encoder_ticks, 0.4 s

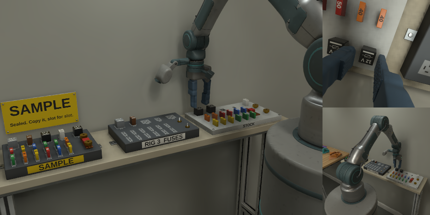R joints 11 50 90 0 41 0, 631 -113 47, 0 0 -100, 19 98 0, 36. Torso joints 264. Base. Camera -322 745 489, 76 -56 -34, -59 -80 -2
2169,2612,3069,2047,2511,2050,36,264,0,0,2048

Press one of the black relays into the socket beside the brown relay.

2173,2646,3065,2047,2481,2046,36,264,0,0,2048
